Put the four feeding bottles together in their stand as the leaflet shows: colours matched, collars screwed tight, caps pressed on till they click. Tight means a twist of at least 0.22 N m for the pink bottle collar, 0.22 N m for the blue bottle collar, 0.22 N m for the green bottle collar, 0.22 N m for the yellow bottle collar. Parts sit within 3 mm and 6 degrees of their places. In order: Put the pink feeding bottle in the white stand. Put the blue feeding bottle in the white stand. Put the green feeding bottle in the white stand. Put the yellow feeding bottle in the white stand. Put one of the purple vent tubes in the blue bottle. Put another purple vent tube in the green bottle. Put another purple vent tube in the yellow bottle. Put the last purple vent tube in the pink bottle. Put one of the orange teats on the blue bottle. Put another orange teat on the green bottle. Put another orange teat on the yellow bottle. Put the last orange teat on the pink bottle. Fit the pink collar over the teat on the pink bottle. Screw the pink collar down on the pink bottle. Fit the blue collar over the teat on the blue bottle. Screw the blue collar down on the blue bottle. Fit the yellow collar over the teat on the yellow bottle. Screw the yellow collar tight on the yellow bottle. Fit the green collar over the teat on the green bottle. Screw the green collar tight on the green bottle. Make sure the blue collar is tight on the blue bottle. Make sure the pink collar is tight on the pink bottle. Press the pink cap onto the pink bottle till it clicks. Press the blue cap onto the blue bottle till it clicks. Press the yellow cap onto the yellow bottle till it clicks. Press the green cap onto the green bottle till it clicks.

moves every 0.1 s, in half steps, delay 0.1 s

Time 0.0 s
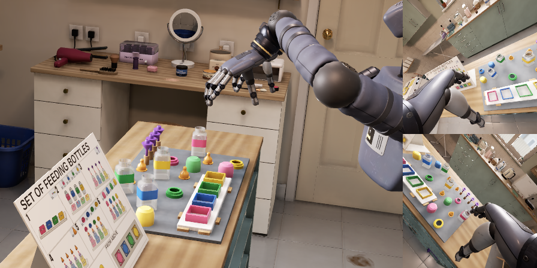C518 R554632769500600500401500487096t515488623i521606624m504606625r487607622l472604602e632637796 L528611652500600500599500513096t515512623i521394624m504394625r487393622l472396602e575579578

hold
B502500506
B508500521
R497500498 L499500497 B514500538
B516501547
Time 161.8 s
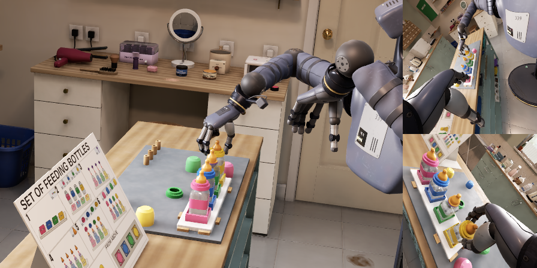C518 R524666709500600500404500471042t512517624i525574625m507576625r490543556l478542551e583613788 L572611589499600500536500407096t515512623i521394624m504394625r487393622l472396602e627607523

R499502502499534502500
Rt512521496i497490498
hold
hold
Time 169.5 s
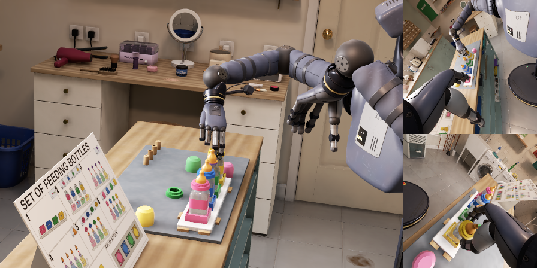C518 R524666709500600500502500400045t515516624i524576626m506577625r490540566l478539559e579611786 L572611589499600500536500407096t515512623i521394624m504394625r487393622l472396602e627607523

Rt503530493i499488497m500486496
Rt503529493i498486497m499486496r500500497l501500497
Rt503529492i498485497m499484495r500500497l501500498
Rr500500497l500500498
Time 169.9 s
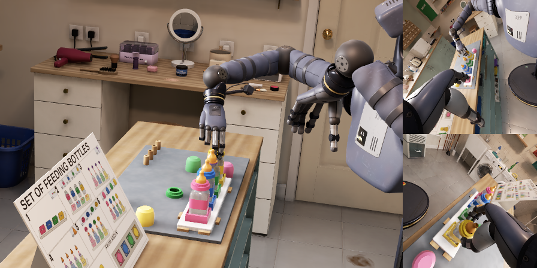C518 R524666709500600500502500400042t515519624i524576625m506576625r490540562l479540556e579611786 L572611589500600500536500407096t515512623i521394624m504394625r487393622l472396602e627607523

Rr500500497l500500498
Rt502529492r500501497l500500498
hold
R500500500500508500500r500501497l500501498
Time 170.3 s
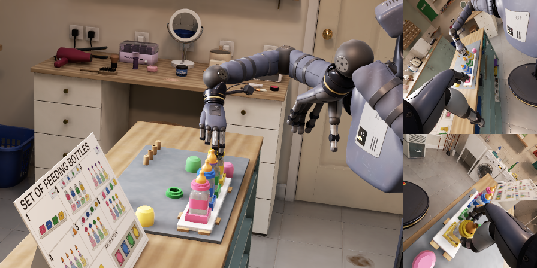C518 R524666709500600500502500400042t516519624i524576625m506576625r490541559l478540554e579611786 L572611589500600500536500407096t515512623i521394624m504394625r487393622l472396602e627607523

R500500500500530500500
R500502500500550500500
R502502501500560500500r500501499l500501499
R502502501500554500500
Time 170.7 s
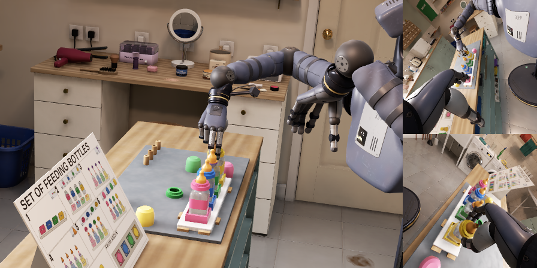C518 R524666709500600500470500405042t511519624i524575625m506576625r490541557l478541552e584613788 L572611589500600500536500407096t515512623i521394624m504394625r487393622l472396602e627607523

R497502501499530502500
Rt513529492m499483495r500502499
hold
Rt515530492
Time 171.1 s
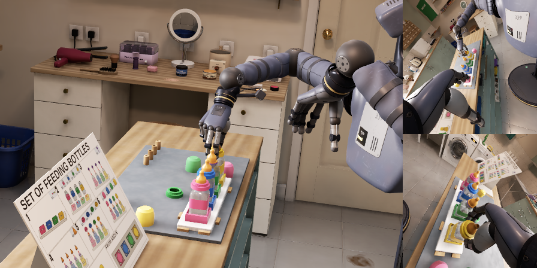C518 R524666708499600500458500409041t507519624i525574625m506576625r490543556l478542551e587613789 L572611589499600500536500407096t515512623i521394624m504394625r487393622l472396602e627607523

R497500501500498500500
R499500502501484498500t516530492
R499502502501470498500
R500502500500464500500
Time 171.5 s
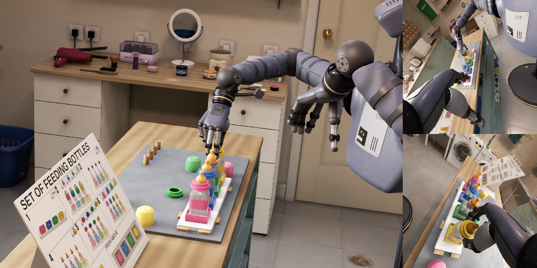C518 R524666709500600500471500404042t513518624i525575625m506576625r490543556l478542551e584613788 L572611589500600500536500407096t515512623i521394624m504394625r487393622l472396602e627607523

R500502500500468500500t507520496i498491498m500490497
R500502500500482500500t498505500i500497500m500498500
R500500500500494500500t494500499i501500500m500503500
Rt494499499i501502500m500504500
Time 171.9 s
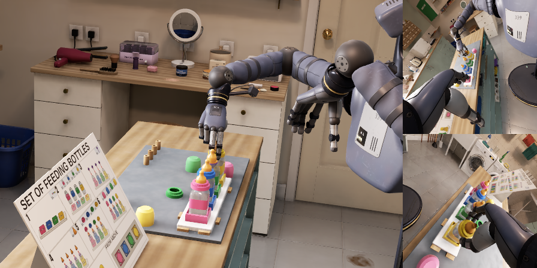C518 R524666709500600500486500401045t515516625i525576625m506576625r490543556l478542551e582612787 L572611589500600500536500407096t515512623i521394624m504394625r487393622l472396602e627607523

R500494500i500501500m500502500
R500474500500502500500t499499500i500502500m500502500
R498454496500498500500t500492500i500507500m500508500r500499502l500500501
R484442487500484500500t502491500i499508500r500496504l501499504
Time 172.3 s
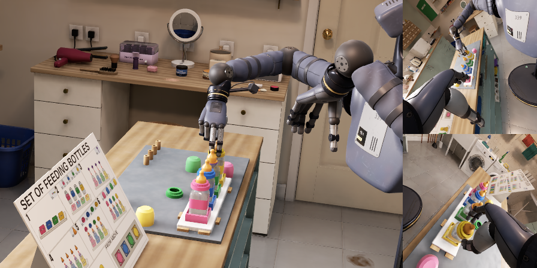C518 R524661708500600500486500401052t512514624i525580625m506581625r490543556l478542552e582612787 L572611589500600500536500407096t515512623i521394624m504394625r487393622l472396602e627607523

R468446476500466500500t502494500m500504500r500499505l500499503e441470466
R449466464501450498500t502498500r500499503l501498505
R436484456501438498500r500501504
R434502452501434498500l501499504
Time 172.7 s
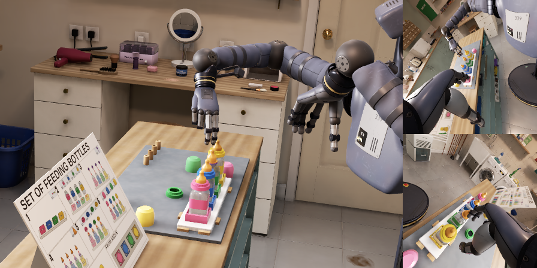C518 R514653701500600500522500402063t514508624i524585625m506585625r490541562l479539557e564605776 L572611589500600500536500407096t515512623i521394624m504394625r487393622l472396602e627607523

R435512453500434500500r500500503l500500502
R437524454500434500500
R442540457499440502500t501501500r500500502e422508389
R455566466499454502500r500499501
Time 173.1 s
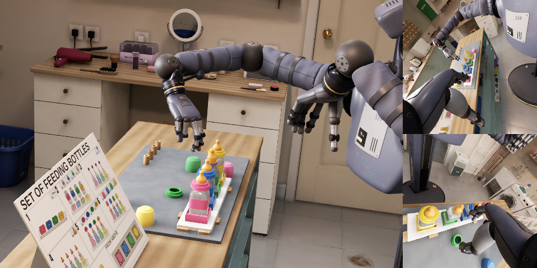C518 R500658691501600500566499424063t514508624i524585625m506585625r490541565l478539559e544605752 L572611589499600500536500407096t515512623i521394624m504394625r487393622l472396602e627607523

R469584478502468501500r500499501
R485592490502482501500
R494588498e490536479
R497570501
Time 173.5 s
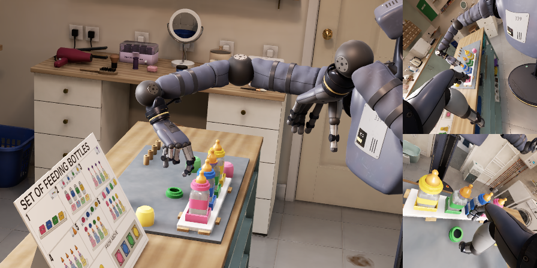C518 R496677688501600500577499436062t515508624i524585625m506585625r490540566l478539559e538614741 L572611589500600500536500407096t515512623i521394624m504394625r487393622l472396602e627607523

R500546500
R500522500
R500506500
hold
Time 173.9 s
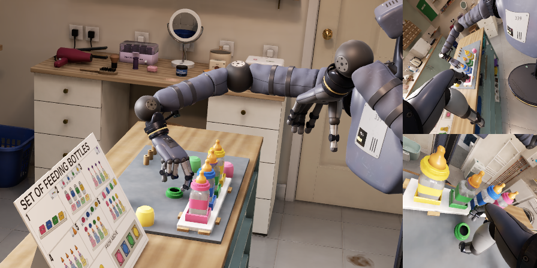C518 R496684688500600500576500436062t515508624i524585625m506585625r490540566l478539559e538617741 L572611589500600500536500407096t515512623i521394624m504394625r487393622l472396602e627607523

hold
R502512501t500506500i500495500m500495500
R501528503
R501532503500498500500t500506500i500495500m500495500
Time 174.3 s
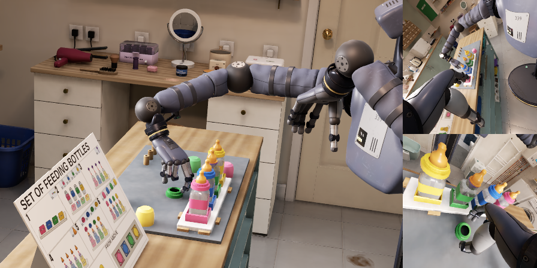C518 R496687688500600500576500435054t515513624i524582625m506581625r490540566l478539559e538618740 L572611589500600500536500407096t515512623i521394624m504394625r487393622l472396602e627607523

R500528500t500504500i500495500m500495500
R500516500t500504500i500495500m500495500
R500504500t500503500i500495500m500495500
Rt500499500i500495500m500498500
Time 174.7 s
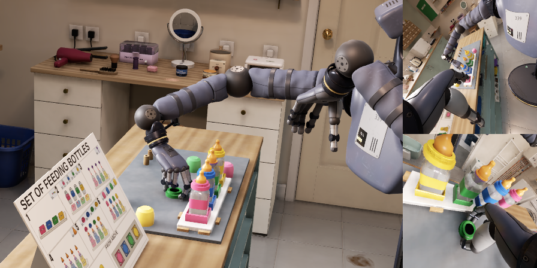C518 R496690688500600500577500436046t515516624i524576625m506577625r490540566l478539559e538620740 L572611589499600500536500407096t515512623i521394624m504394625r487393622l472396602e627607523

Rt500503500i499498500
Rt501512499i499496499m500495499r500500498l501500499
Rt501520497i499493499m500492498r500500497l501500497
R499498502t502520496i499491498m500491497
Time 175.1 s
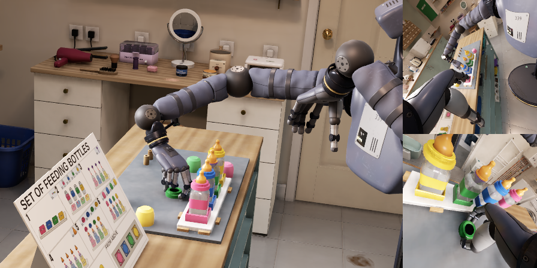C518 R496690688500600500577500436043t515518624i524576625m506577625r490540564l479539558e538621740 L572611589500600500536500407096t515512623i521394624m504394625r487393622l472396602e627607523

R500480500t501520496i499489498m500489497r500500497l501500497
R500454500i499488498r500500497e502470508
R500426500l500500498
R503408499r500500497l500500498
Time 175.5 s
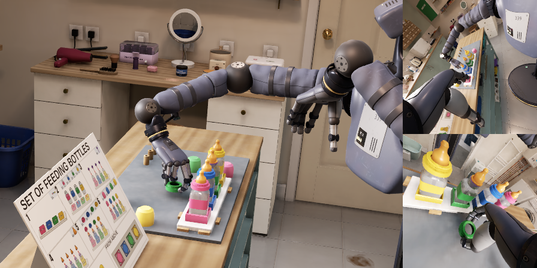C518 R496681688500600500577500436043t515518624i524575625m506576625r491540561l479539555e538615741 L572611589500600500536500407096t515512623i521394624m504394625r487393622l472396602e627607523

R502400501
R502400501500496500500t502520496m500490498r499501497l500501498e506454506
R510414499500480500500e500458493
R523432498500460500500e495466482
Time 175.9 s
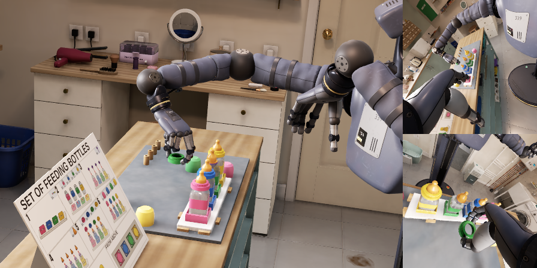C518 R497660688499600500581500441043t515518624i524575625m506576625r490540557l479540552e539606743 L572611589500600500536500407096t515512623i521394624m504394625r487393622l472396602e627607523

R530454498501444498500r500501499l500501499e495478478
R533470500501434498500e491482473
R536482500501432498500
R536488500501432498500r500502499l500501499
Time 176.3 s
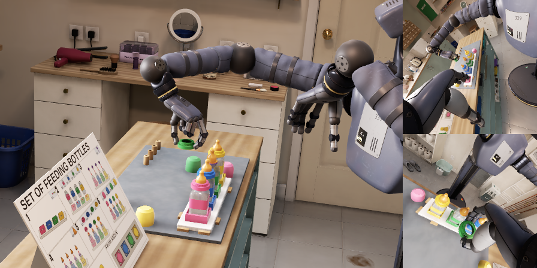C518 R504652688499600500599500485043t515518624i524575625m506576625r490541557l478541551e538602738 L572611589500600500536500407096t515512623i521394624m504394625r487393622l472396602e627607523

R536494500500430500500e499472483
R536496500500430500500e504454483
R536496500503432499500e507450483
R536498500503432499500e505458484
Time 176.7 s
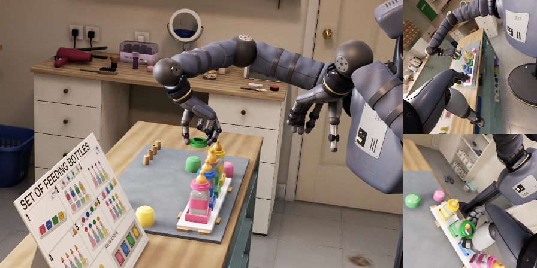C518 R512651688499600500593501537043t515518624i524575625m506576625r490543556l478542551e539594735 L572611589500600500536500407096t515512623i521394624m504394625r487393622l472396602e627607523

R536500500501434498500e506472494
R533500500501436498500e504486501
R526500500500448500500e503492502
R519500500500464500500e503494502
